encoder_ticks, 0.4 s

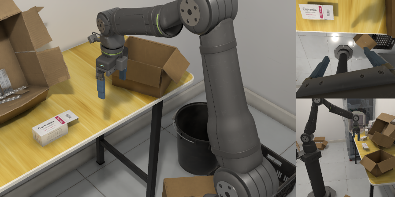R joints 50 32 83 0 66 -22, 370 -419 213, -1 1 -100, -47 -88 0, 110. Camera 272 690 1039, -1 -79 -62, -100 -2 5
2619,2413,2990,2048,2795,1796,110

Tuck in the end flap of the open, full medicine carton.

2533,2522,2877,2055,2794,1969,110
